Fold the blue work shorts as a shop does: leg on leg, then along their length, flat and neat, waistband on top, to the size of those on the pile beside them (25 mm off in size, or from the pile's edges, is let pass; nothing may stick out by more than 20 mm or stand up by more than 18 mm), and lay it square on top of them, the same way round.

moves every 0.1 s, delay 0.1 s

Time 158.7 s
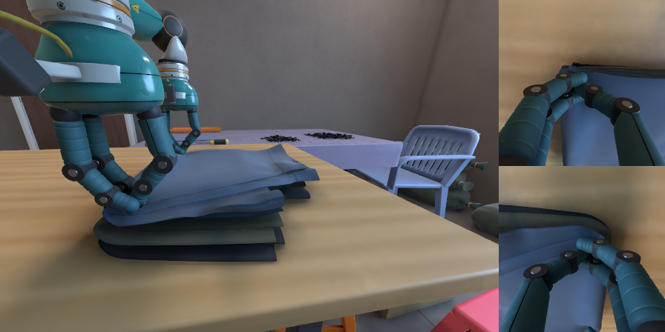C517 R469521297499600509401500489000t500499643i512502645m488498645e542448298 L462521355500600500599500511000t500500643i512498645m488500645e405449307 E509517

R497501499 L497501500
R496501499 L497501500
R496502499 L496501500
R497502499
R497501500 L497500499
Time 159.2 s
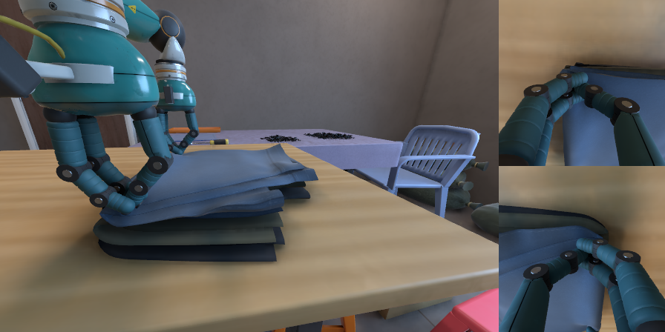C517 R468521296499600509401500489000t500499643i512502645m488498645e541448298 L461521355500600500599500511000t500500643i512499645m488500645e404449307 E509517

R496501500 L497500499
L497501500
R497501500 L497501500
hold
hold
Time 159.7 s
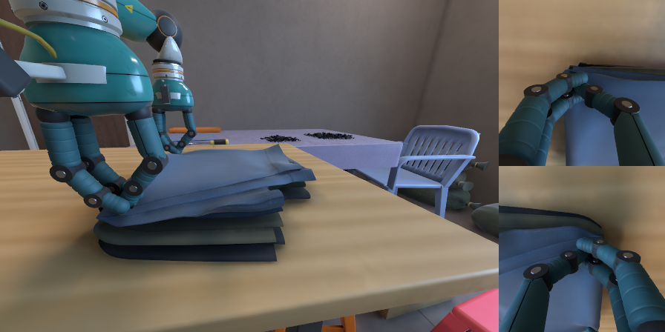C517 R467521296499600509401500489000t500499643i512502645m488498645e540448297 L460521354500600500599500511000t500500643i512499645m488500645e403449306 E509517

L499501500
hold
R499500500 L499500500
R499493500 L499492500
R500485500 L500484500
R500481500e502486497 L500481500
R501481500 L502481500
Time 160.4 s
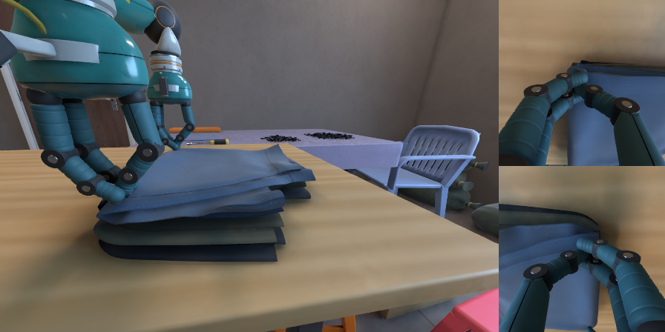C517 R467516296499600509401500489000t500499643i512502645m488498645e540445297 L459516354500600500599500511000t500500643i512499645m488500645e403447306 E509517

R506487501499500500500t500519488 L509487501
R512494502 L518494503
R517497502499500500500 L525496504
R519497502499500500500t500509495i500493497m500495496 L529496504t500487492i500510494m500511494e523496510
R521496502498500499500 L532496505
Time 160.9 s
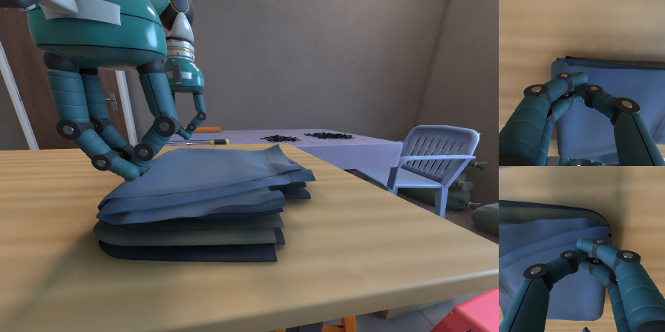C517 R473511297499600508401500488000t500499643i512502645m488499645e547442297 L469511356500600500599500511000t500500643i512499645m488500645e410445309 E509517

R524496503498500499500i500493497 L535497505t500488494i500509496m500510495
R525497503498500500500t500507496i500494497m500495497 L537498505t500492495i500507497m500507496
R526498503498500500500t500503498i500497499m500498499 L539499505t500498498i500502499m500503498
R526499503t500498500i500502500m500502500e525497499 L539499505t500504501i500498501m500498501
R525501503498500499500t500497500e523497498 L538501505
